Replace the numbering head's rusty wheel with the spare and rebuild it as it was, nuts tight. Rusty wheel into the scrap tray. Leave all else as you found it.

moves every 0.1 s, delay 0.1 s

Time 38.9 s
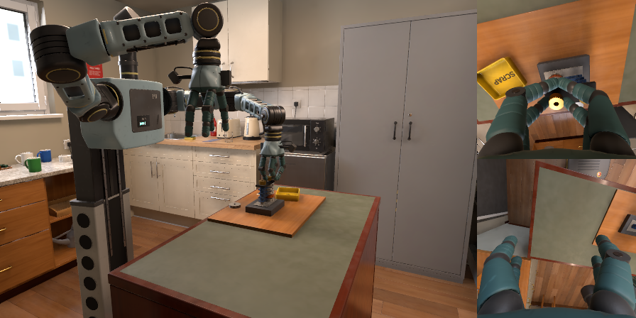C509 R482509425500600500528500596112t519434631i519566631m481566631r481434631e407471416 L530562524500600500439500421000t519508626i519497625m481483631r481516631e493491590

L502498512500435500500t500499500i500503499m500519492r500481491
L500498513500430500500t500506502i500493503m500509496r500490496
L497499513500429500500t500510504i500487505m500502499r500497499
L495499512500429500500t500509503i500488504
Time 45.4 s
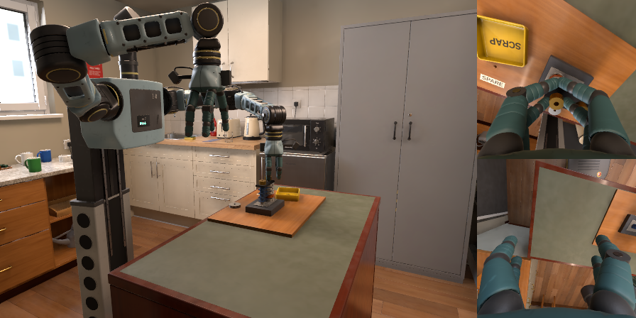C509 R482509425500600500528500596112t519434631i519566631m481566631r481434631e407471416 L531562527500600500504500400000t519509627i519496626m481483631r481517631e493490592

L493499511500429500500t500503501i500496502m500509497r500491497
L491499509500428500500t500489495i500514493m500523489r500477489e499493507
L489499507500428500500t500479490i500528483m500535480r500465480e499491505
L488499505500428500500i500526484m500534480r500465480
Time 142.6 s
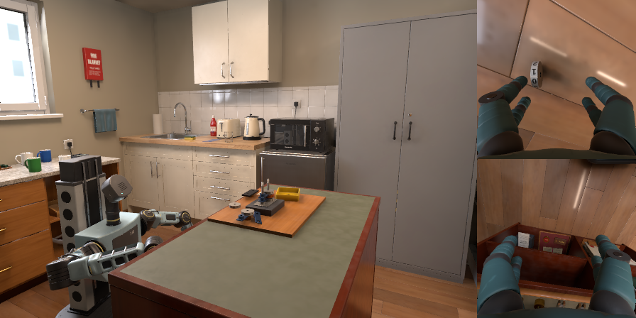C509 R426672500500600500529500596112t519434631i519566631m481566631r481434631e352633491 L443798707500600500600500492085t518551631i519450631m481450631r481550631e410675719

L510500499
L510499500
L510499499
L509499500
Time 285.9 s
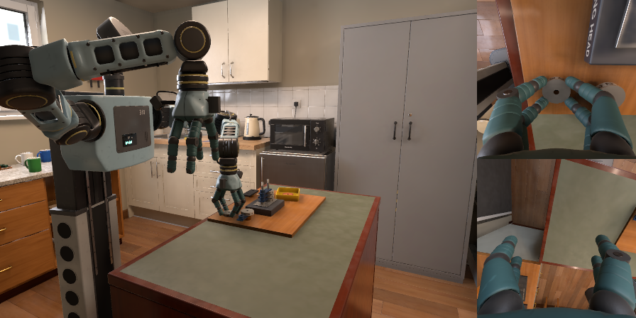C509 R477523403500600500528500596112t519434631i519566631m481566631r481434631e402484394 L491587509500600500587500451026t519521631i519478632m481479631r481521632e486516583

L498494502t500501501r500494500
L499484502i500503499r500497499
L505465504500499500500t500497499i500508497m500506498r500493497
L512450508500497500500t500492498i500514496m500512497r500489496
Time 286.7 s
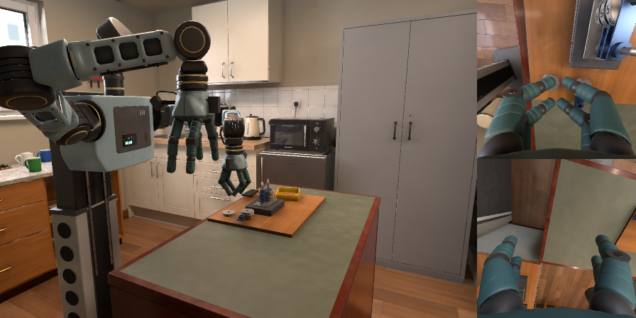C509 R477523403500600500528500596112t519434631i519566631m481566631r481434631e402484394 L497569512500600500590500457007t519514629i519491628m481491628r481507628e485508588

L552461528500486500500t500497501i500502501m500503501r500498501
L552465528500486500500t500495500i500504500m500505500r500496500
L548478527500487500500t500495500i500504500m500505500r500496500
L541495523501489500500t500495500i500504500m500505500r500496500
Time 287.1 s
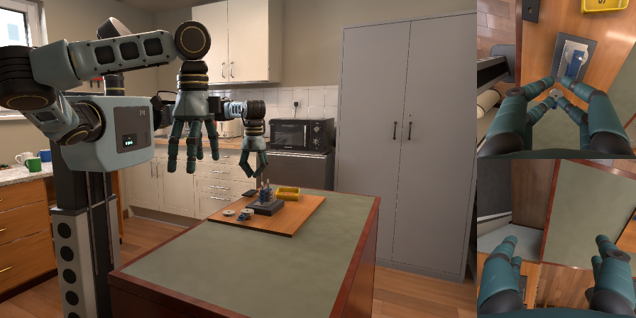C509 R477523403500600500528500596112t519434631i519566631m481566631r481434631e402484394 L515555521499600499596501472007t519513631i519490631m481490631r481508631e484503591

L527512516501492499500t500495500i500504500m500504500
L514523509t500495500i500504500
L504520503t500497499i500503499m500505498r500495498
L500512502t500494497i500509496m500511495r500489495
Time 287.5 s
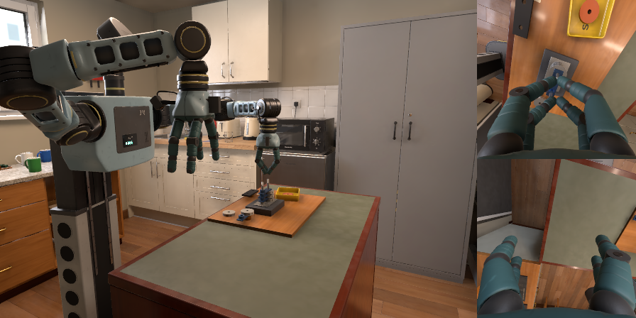C509 R477523403500600500528500596112t519434631i519566631m481566631r481434631e402484394 L526556527499600500598501482000t519507631i519493631m481493632r481507632e484503591

L499504501t500496498i500506498m500508497r500492497
hold
Li500505498
hold
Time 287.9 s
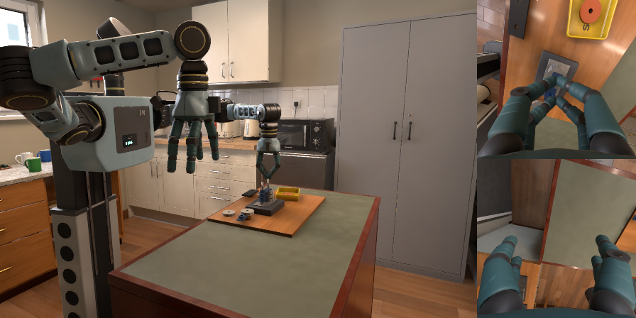C509 R477523403500600500528500596112t519434631i519566631m481566631r481434631e402484394 L526559527500600500598500482000t519507631i519494631m481494632r481506631e484504591

Lt500497499m500507497r500494497
hold
Lm500506497
Lt500497499i500504498
hold
Lt500498498
L499495500t500500499i500501498m500503498r500498498
L497486500t500511500i500490500m500490500r500510500
L489482495500503500500t500522501i500477501m500477500r500523500
L475484488500507500500t500524500i500474501m500474500r500526500
L460495481500512500500t500517500
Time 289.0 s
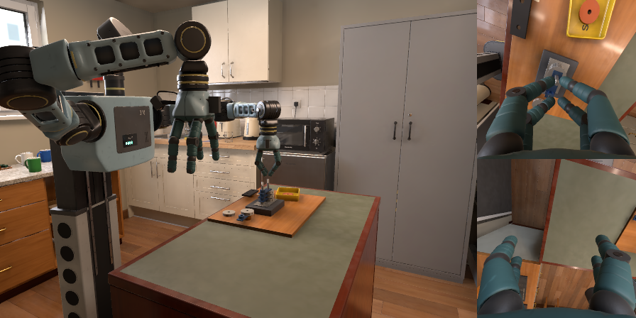C509 R477523403500600500528500596112t519434631i519566631m481566631r481434631e402484394 L525555526500600500598500481023t519521632i519482631m481482632r481518632e484503591

L451507476500514500500
L446517473500515501500r500504500
L445523472500516501500i500499500r500501500
L447528474499516501500e504508488
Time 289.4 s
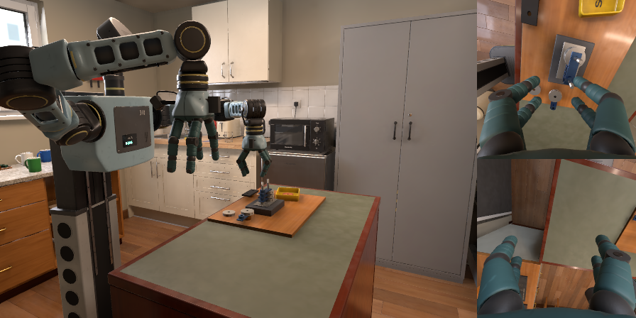C509 R477523403500600500528500596112t519434631i519566631m481566631r481434631e402484394 L511557519500600500595500468049t519533631i519468631m481467631r481533631e484503591

L452533476499514501500t500499500m500501500r500499500
L460541481499511501500
L471547487500508501500
L482547493500505500500
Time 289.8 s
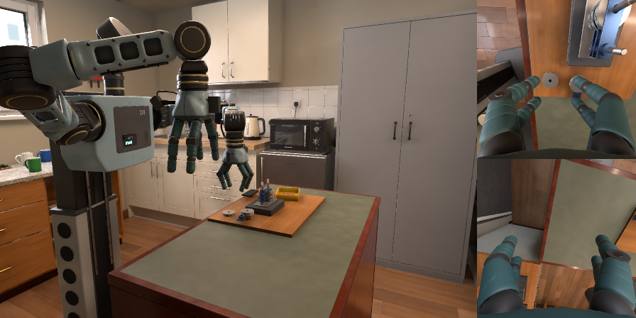C509 R477523403500600500528500596112t519434631i519566631m481566631r481434631e402484394 L495568511500600500588500452049t519532631i519468631m481467631r481532631e486507587

L491540497
L496528499499501500500
L499516501
hold
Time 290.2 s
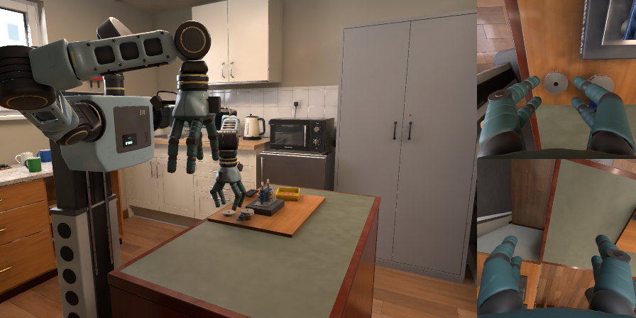C509 R477523403500600500528500596112t519434631i519566631m481566631r481434631e402484394 L490583509500600501586501448048t519532631i519468631m481468631r481532631e486514584

hold
hold
hold
L499504501t500495500i500506500m500505500r500495500
L499509502
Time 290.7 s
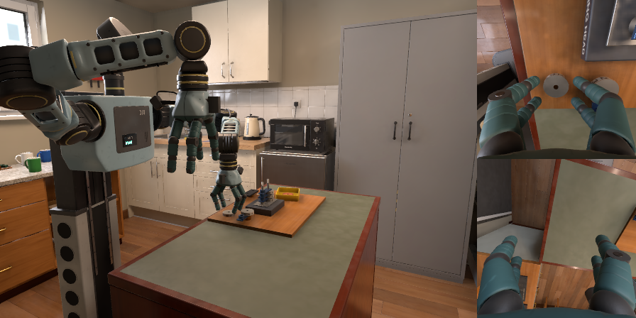C509 R477523403500600500528500596112t519434631i519566631m481566631r481434631e402484394 L491584509499600500586501448048t519532631i519468631m481468631r481532631e486514584

L499512502t500495500m500506500r500495500
L499510502t500495500i500506500m500506500r500495500
L499506502t500494500i500506500m500506500r500495500
Lt500494500i500506500m500506500r500495500
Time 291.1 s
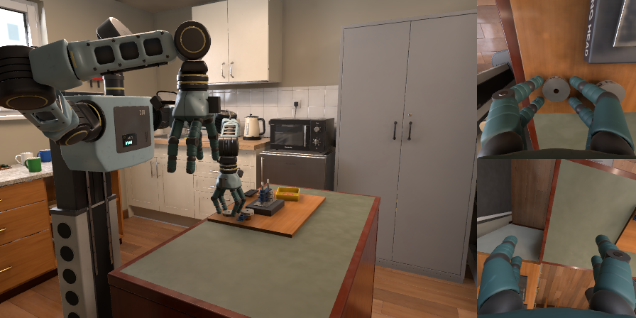C509 R477523403500600500528500596112t519434631i519566631m481566631r481434631e402484394 L490587509499600500586501448037t519526631i519473632m481473632r481527631e486516584

Lt500494500i500506500m500506500r500495500
L499501501t500494500i500506500m500506500r500495500
Lt500494500i500506500m500506500r500495500
Lt500493500i500506500m500501500r500495500
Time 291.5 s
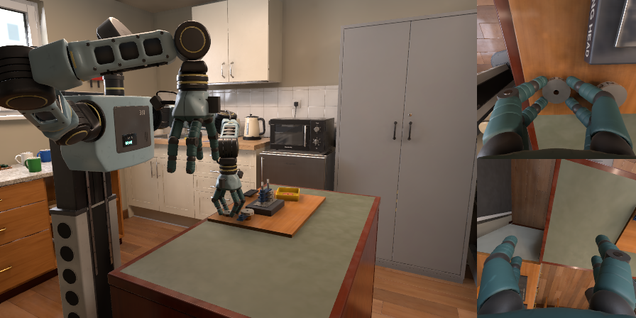C509 R477523403500600500528500596112t519434631i519566631m481566631r481434631e402484394 L491587509500600500586500448026t519521632i519480632m481479632r481522631e486516584

Lt500496499i500504499m500504499r500497499
Lt500493497i500509496m500509496r500492497
Lt500491496i500514495m500514495r500488496
L499500502t500490496i500515494m500515494r500486495
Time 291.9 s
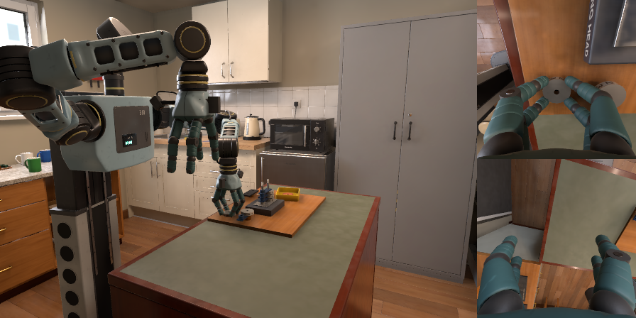C509 R477523403500600500528500596112t519434631i519566631m481566631r481434631e402484394 L491587509500600500586500448022t519519632i519481632m481481632r481520631e486516584

L499493501m500514495
L501483501t500492497
L505465503500498500500
L511450507500496500500
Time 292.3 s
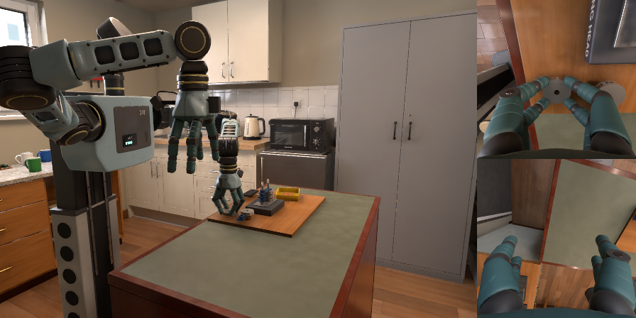C509 R477523403500600500528500596112t519434631i519566631m481566631r481434631e402484394 L491586509500600500586500448019t519518631i519483631m481482631r481519631e486515584

L523444514500492500500
L535446520500489500500
L545453524500486500500
L550457526500485500500
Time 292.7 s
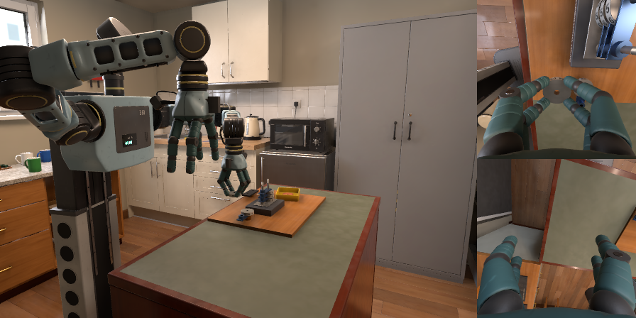C509 R477523403500600500528500596112t519434631i519566631m481566631r481434631e402484394 L497569513500600500589500455019t519518630i519483631m481482631r481519631e485508588

L552460527500484500500
L551464528500484500500e498483503
L547478526500485499500
L541495523501486499500
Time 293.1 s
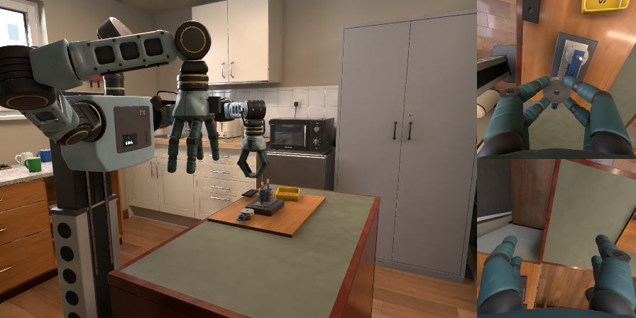C509 R477523403500600500528500596112t519434631i519566631m481566631r481434631e402484394 L517554522499600500597501474019t519518630i519483631m481482631r481519631e484502592

L528512515
L514522509500495499500
L504520503
L500512502
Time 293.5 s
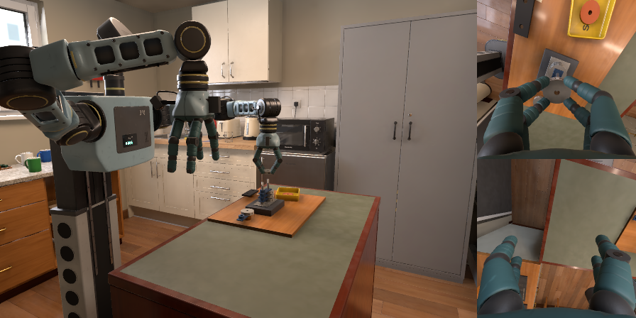C509 R477523403500600500528500596112t519434631i519566631m481566631r481434631e402484394 L526556527499600500599501484019t519518630i519483631m481482631r481519631e484503591

hold
hold
hold
hold
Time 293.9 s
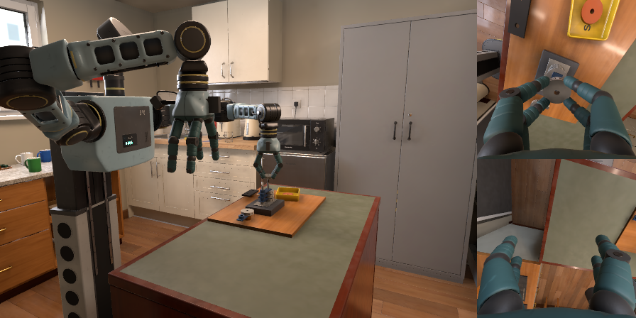C509 R477523403500600500528500596112t519434631i519566631m481566631r481434631e402484394 L527559527500600500599500484019t519518630i519483631m481482631r481519631e484504592

hold
L498500500500501500500t499493498i501513495m501513495r501487495
L498501500500502500500
L498503501
L498504501
L499506501
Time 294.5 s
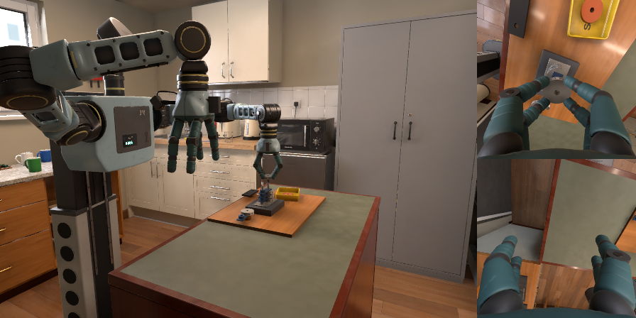C509 R477523403500600500528500596112t519434631i519566631m481566631r481434631e402484394 L526560527500600500598500483019t519518631i519483631m481482631r481519631e484504592

L499508501
L499510501
L499510501
L499508500
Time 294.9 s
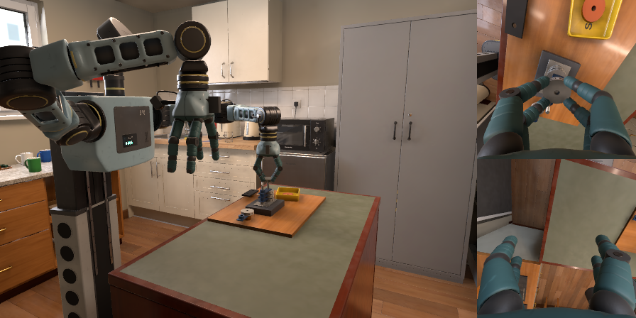C509 R477523403500600500528500596112t519434631i519566631m481566631r481434631e402484394 L526563527500600500598500483019t519518631i519483631m481482631r481519631e484505592

hold
hold
hold
hold
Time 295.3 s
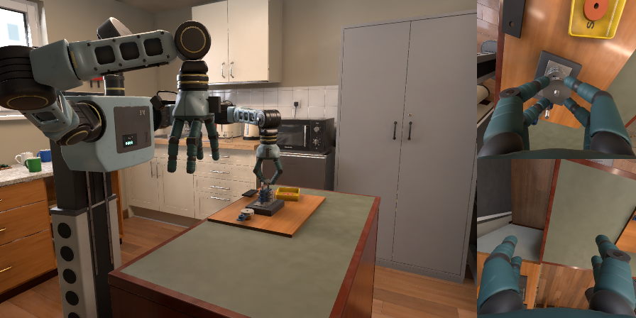C509 R477523403500600500528500596112t519434631i519566631m481566631r481434631e402484394 L526565527500600500598500483019t519518631i519483631m481482631r481519631e484506591

L499506501
L499513501
L499516501
L499512501
Li501513495m501513495r501487495
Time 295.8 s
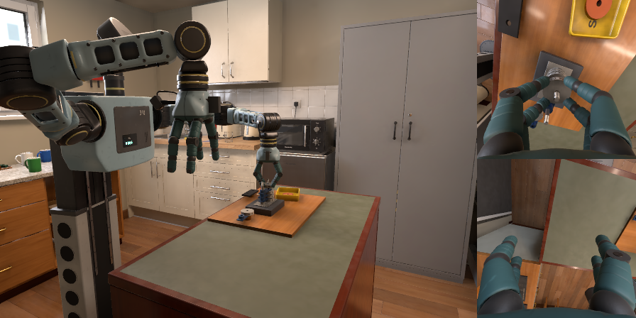C509 R477523403500600500528500596112t519434631i519566631m481566631r481434631e402484394 L526568527500600500598500483019t519518631i519483631m481482631r481519631e484508591

L498502500i501513495m501513495r501487495
Li501513495m501513495r501487495
Lt499493498i501513495m501513495r501487495
Li501513495m501513495r501487495
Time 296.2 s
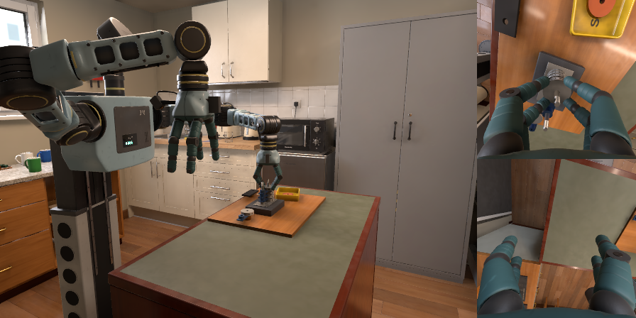C509 R477523403500600500528500596112t519434631i519566631m481566631r481434631e402484394 L526570527500600500598500483019t519518631i519483631m481483631r481519631e484508591

Li501513495m501513495r501487495
Lt500496499i501507498m501506498r501493498
L499499501t501500500i500499500m500500501r500500501
L499494501t500502500i500498500m500498500r500502500
L499487501t500504500i500496500m500496500r500504500
L499475501t499509500i500491500m500491500r500508500
L499463501t499509500i500491500m500491500r500508500
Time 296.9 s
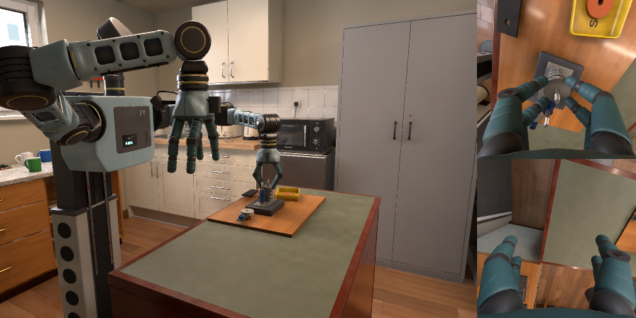C509 R477523403500600500528500596112t519434631i519566631m481566631r481434631e402484394 L526566527500600499598500483028t519522631i519478631m481478631r481523631e484507592

L497454498500501500500t499506500i500493500m500494500r500505500
L494448491500502500500t500502500i500497500
L486460480501505500500
L477485467501509500500
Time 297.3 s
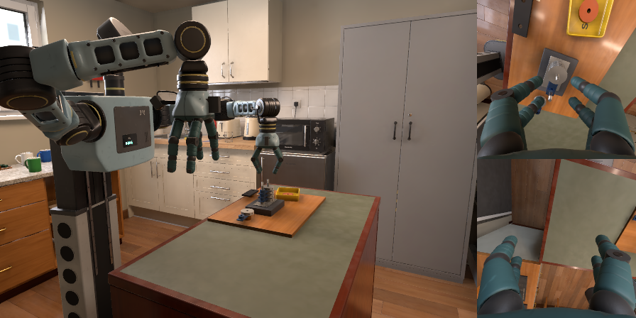C509 R477523403500600500528500596112t519434631i519566631m481566631r481434631e402484394 L525553526500600499598500481040t519528631i519472631m481472631r481528631e484503591

L470511457501512500500
L467529451500513500500
L466537450499513501500
L466540450499513501500
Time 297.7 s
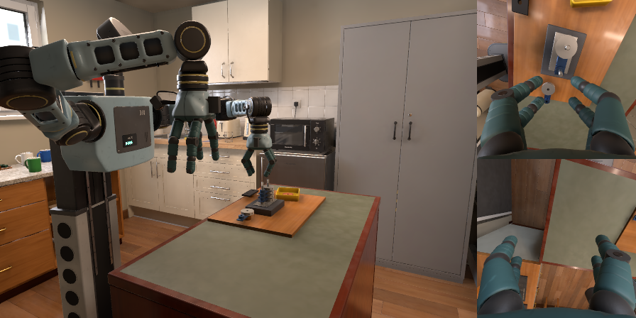C509 R477523403500600500528500596112t519434631i519566631m481566631r481434631e402484394 L516556511500600501595500468040t519528631i519472631m481472631r481528631e486502583

L467541452499513500500e504515462
L469542455499512500500
L474541463499510500500
L482538476499507500500
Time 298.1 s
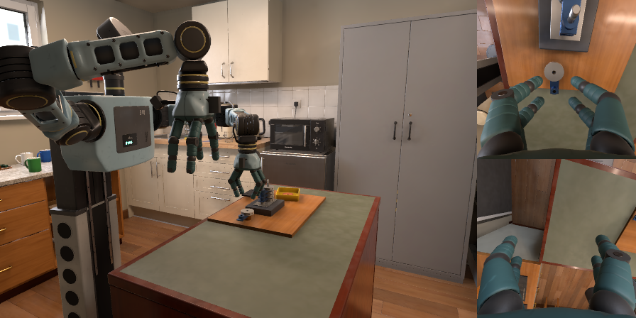C509 R477523403500600500528500596112t519434631i519566631m481566631r481434631e402484394 L505570495500600501589501455040t519528631i519472631m481472631r481528631e488507571

L491529488
L496517496
L498507500
hold
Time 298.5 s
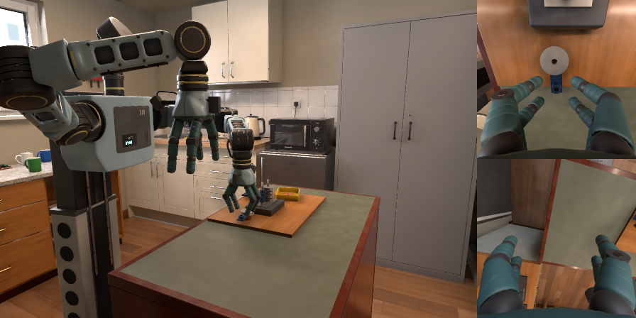C509 R477523403500600500528500596112t519434631i519566631m481566631r481434631e402484394 L502579490500600500587501451040t519528631i519472631m481472631r481528631e487512564

L499500501
hold
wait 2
L503494509t500504500i500496500m500496500r500504500
L507490518500499500500
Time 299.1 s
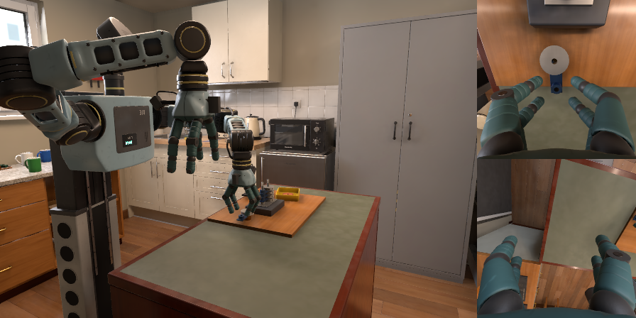C509 R477523403500600500528500596112t519434631i519566631m481566631r481434631e402484394 L501579490500600500587500451040t519528631i519472631m481472631r481528631e487513564

L512488527500498500500m500496500
L513491531500498500500
L510500524
L505509514
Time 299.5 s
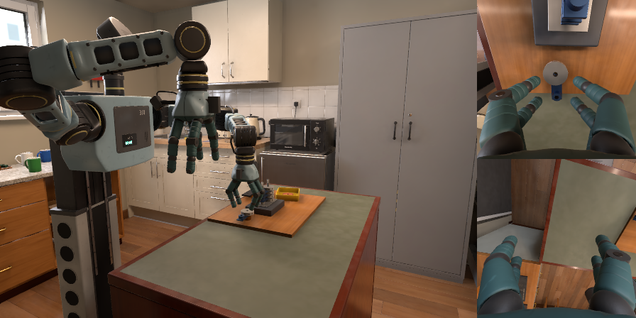C509 R477523403500600500528500596112t519434631i519566631m481566631r481434631e402484394 L505576497500600500588500452047t519532631i519469631m481469631r481531631e487511571

L501511505
L499508501
hold
hold
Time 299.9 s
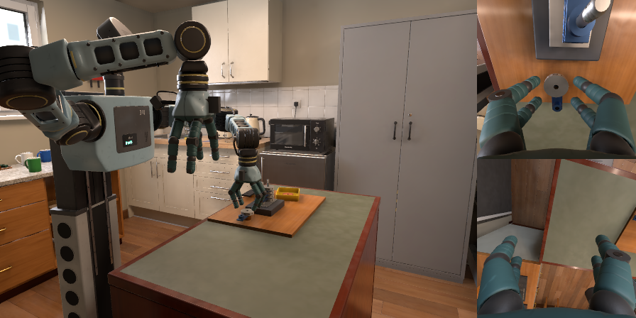C509 R477523403500600500528500596112t519434631i519566631m481566631r481434631e402484394 L506579500500600500588500453048t519532631i519468631m481468631r481531631e487512573

hold
L499505501t500495500i500505500m500505500r500495500
L499509501500499500500
L499512501t500495500i500505500m500505500r500495500
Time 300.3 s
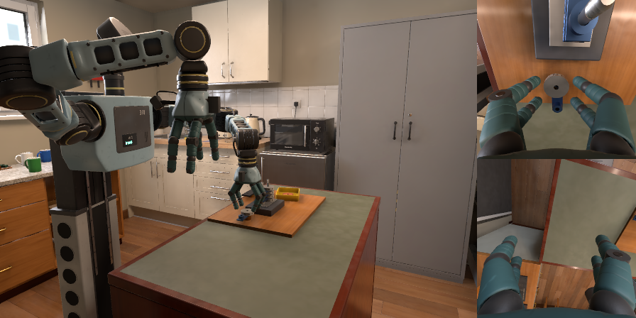C509 R477523403500600500528500596112t519434631i519566631m481566631r481434631e402484394 L506581500500600500588500453042t519529631i519471631m481471631r481529631e487513573

L499510502t500495500i500505500m500505500r500495500
L499507502t500495500i500505500m500505500r500495500
Lt500495500i500505500m500505500r500495500
Lt500495500i500505500m500505500r500495500
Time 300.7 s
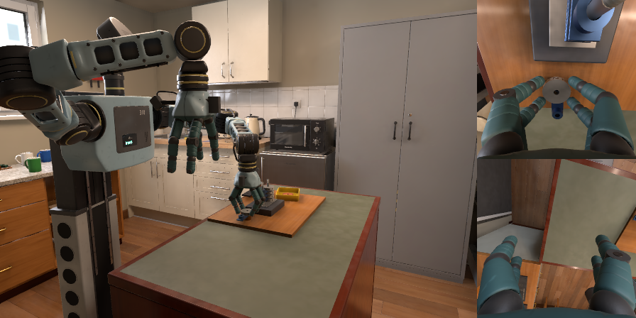C509 R477523403500600500528500596112t519434631i519566631m481566631r481434631e402484394 L506583500500600500588501453032t519524631i519476631m481476631r481524631e487514573

Lt500495500i500505500m500505500r500495500
Lt500495500i500501500m500505500r500499500
Lt500498499i500504499m500503499r500497499
Lt500496498i500509497m500508497r500491497
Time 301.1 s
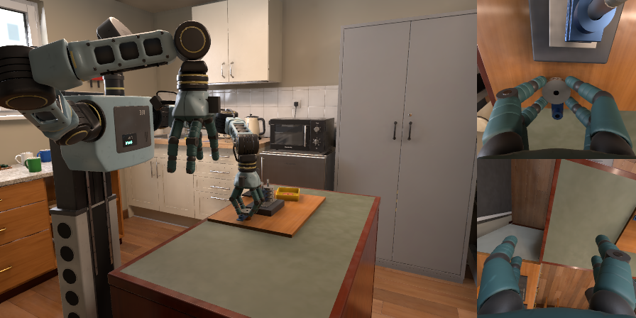C509 R477523403500600500528500596112t519434631i519566631m481566631r481434631e402484394 L506584500500600500588500453027t519520631i519477632m481479632r481522631e487514573

Lt500493497i500515495m500513495r500486495
Lt500492497m500514495r500486495
Lm500512496r500487496
L499498501
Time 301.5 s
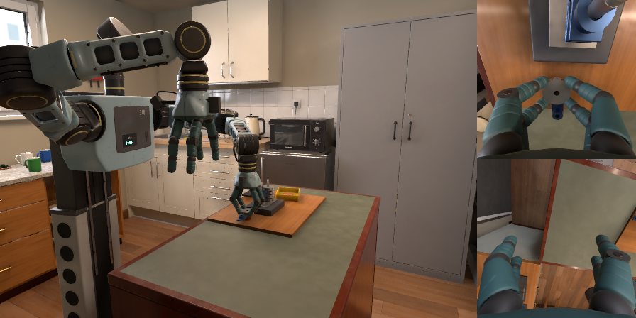C509 R477523403500600500528500596112t519434631i519566631m481566631r481434631e402484394 L506584500500600500588500453022t519519630i519481631m481481630r481519630e487514573

hold
hold
L499498501
hold
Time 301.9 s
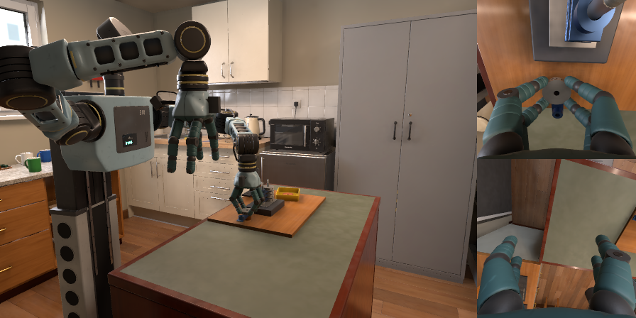C509 R477523403500600500528500596112t519434631i519566631m481566631r481434631e402484394 L506583500500600500588500453022t520519630i519481631m481481630r481519630e487514573

hold
hold
L500499501500502500500
L501500502500504500500
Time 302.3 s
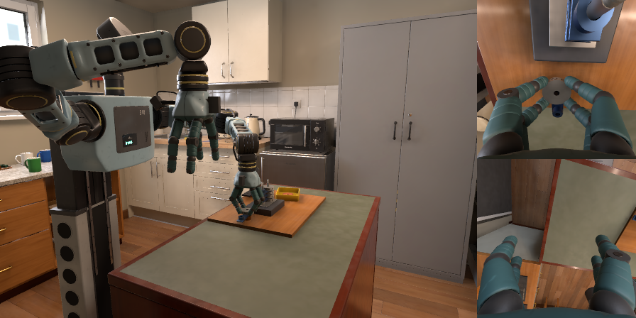C509 R477523403500600500528500596112t519434631i519566631m481566631r481434631e402484394 L506583500500600500588500453022t520519630i519481631m481481630r481519630e487514573

hold
L500501502
hold
hold
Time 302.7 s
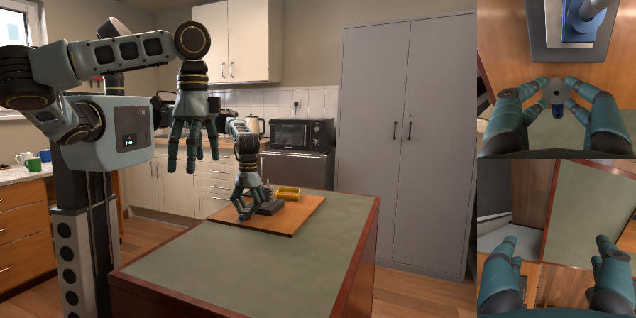C509 R477523403500600500528500596112t519434631i519566631m481566631r481434631e402484394 L507584500499600500587501450022t520519630i519481631m481481630r481519630e487514573

hold
Lt499495499i500509497m500508498r500492498
L499498501t500498499i500503499m500503499r500497499
L499493501t500501500i500499500m500499500r500501500
L499489501t500503500i500497500m500497500r500503500
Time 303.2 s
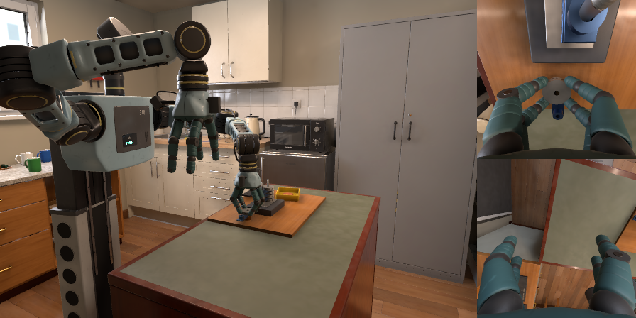C509 R477523403500600500528500596112t519434631i519566631m481566631r481434631e402484394 L507583500500600500587501450024t520519630i519479631m481481631r481520631e487514573

L499488501t500505500i500495500m500495500r500504500
L499490501
Lm500496500r500503500
L500496501t499502500i500498500m500497500r500503500
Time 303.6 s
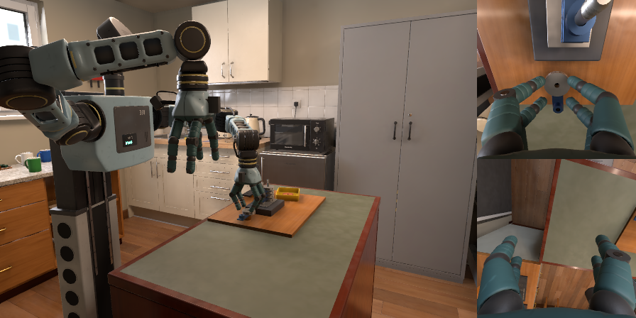C509 R477523403500600500528500596112t519434631i519566631m481566631r481434631e402484394 L506580500500600500587500450032t520524630i519475631m481476631r481524631e487513573

Lt499502501
hold
Li500499500
hold
Lm500499500
hold
L497497497t500502500i500498500m500498500r500502500
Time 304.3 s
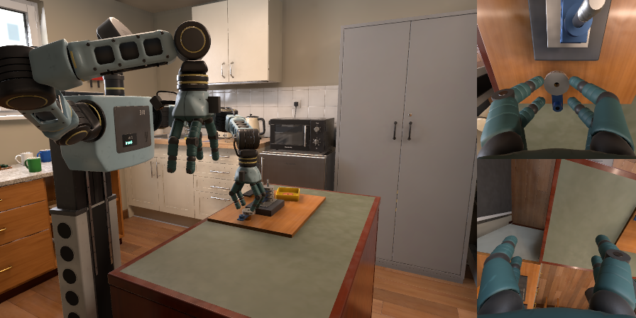C509 R477523403500600500528500596112t519434631i519566631m481566631r481434631e402484394 L507579500500600500587501450037t519526631i519474631m481474631r481526631e487512573

L493492489500499500500
L489488480500498500500i500499500
L485488473500496500500
L486495475
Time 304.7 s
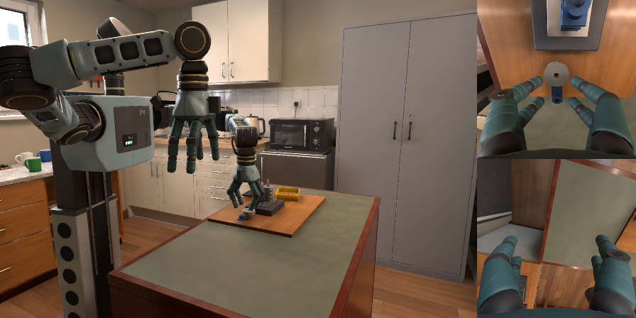C509 R477523403500600500528500596112t519434631i519566631m481566631r481434631e402484394 L504577496499600500587501451040t519528631i519472631m481472631r481528631e487512571

L490506484
L495512494
L498510500
hold
